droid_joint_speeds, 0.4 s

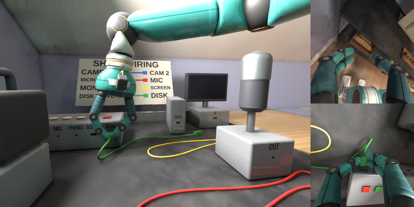R joints 120 53 -85 99 101 -74 -24, 515 -48 830, 0 14 -99, -7 99 14, 8, tips 0 -11 143, 12 13 145, -12 15 146. L joints -24 27 -16 126 -6 -24 147, 237 236 547, 68 -18 -71, 23 -87 44, 40, tips 0 29 145, 12 -28 146, -12 -28 146. Torso joints 355. Base. Camera 177 -32 938, 93 -35 -12, -35 -94 0

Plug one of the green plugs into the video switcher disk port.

[0.01, 0.00, 0.01, 0.00, 0.00, -0.01, 0.01, 1.00, 0.000, 0.000, 0.000, 0.000, 0.000, 0.000, 0.000, 0.000, 0.000, 0.00, 0.00, 0.00, 0.00, 0.00, 0.00, 0.00, 0.68, 0.000, 0.000, 0.000, 0.000, 0.000, 0.000, 0.000, 0.000, 0.000, 0.000, 0.000, 0.000, 0.000]
